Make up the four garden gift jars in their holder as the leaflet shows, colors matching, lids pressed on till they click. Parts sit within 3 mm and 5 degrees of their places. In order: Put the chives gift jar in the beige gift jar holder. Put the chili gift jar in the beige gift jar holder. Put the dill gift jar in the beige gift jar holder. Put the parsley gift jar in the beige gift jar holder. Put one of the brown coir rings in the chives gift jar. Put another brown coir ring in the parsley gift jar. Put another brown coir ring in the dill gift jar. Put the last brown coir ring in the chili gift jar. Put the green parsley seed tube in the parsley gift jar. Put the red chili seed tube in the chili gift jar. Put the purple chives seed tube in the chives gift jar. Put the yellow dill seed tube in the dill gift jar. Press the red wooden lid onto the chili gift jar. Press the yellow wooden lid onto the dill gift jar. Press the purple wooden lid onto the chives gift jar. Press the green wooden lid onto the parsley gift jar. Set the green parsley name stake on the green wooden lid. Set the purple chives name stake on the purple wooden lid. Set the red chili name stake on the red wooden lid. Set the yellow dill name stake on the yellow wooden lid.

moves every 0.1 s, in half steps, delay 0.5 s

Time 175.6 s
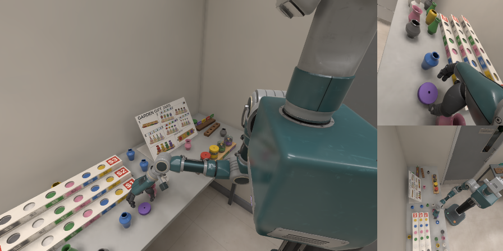C532 R457686376500600500405500468065t515507624i524586625m507587625r490540566l478539560e559636380

hold
hold
Rt500504500i500497500m500497500
Rt500506500i500494500m500495500
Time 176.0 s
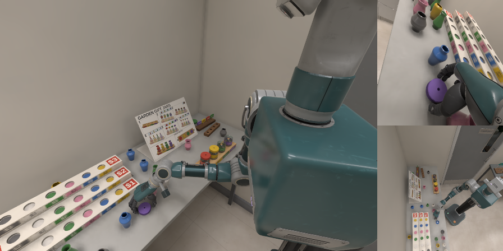C532 R458693375500600500405500468065t515507624i524586625m507587625r490540566l478539560e561636378

Rt500506500m500495500
Rt500505500i500495500m500495500
Rt500504500i500495500m500495500
Rt500499500i499500500m500495500
Rt501516498i499493499m500493498r500500499l501500499
Rt503535493i499485498m499486496r500500497l501500497
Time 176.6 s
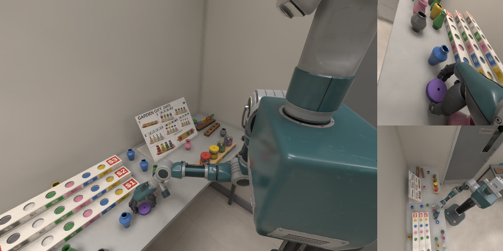C532 R458693375500600500405500468059t515510624i524583625m507584625r490540566l478539560e561636378

R501496497t504548484i498477495m499480493
R502478499m499479493r500500497l501500497
R504456501t505546483i498474494m500476492r500500497l501501497e506498504
R516434505e516496510
R531422511r500500497l500500498e527492519
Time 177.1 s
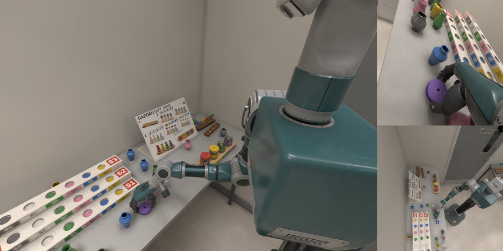C532 R458693375500600500405500468052t515512624i523580625m507579625r490540566l478539560e561636378

R551420521r500501497l500500498e545486530
R567428531500502500500e560480531
R584448540e577474530
R594466545500502500500i496474494r500501498l500501498
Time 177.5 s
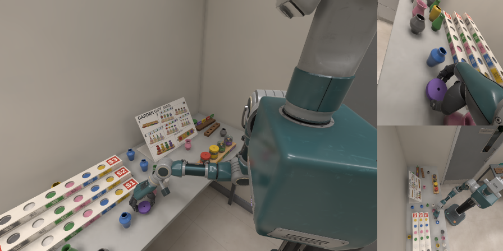C532 R458689375500600500405500468048t515516624i524580625m506579625r490540562l479539556e561636378

R599478546499504498500
R597480547
R587482542r500501499l500501499
R572486534500502500500
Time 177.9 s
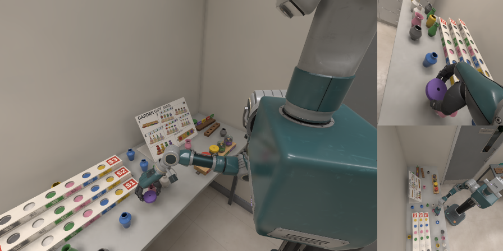C532 R466674379499600500405500468048t515516624i525579625m507579625r490541558l479540553e570634383

R552490523e548474499
R534494514
R517496507
hold
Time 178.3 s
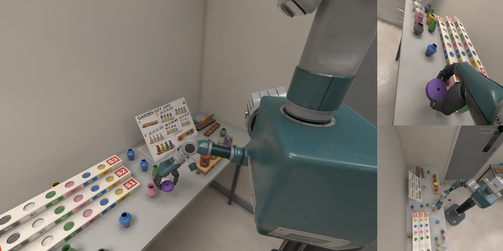C532 R485668389500600500404500471048t515516624i524579625m507579625r490541557l478541551e588626387

hold
hold
hold
hold
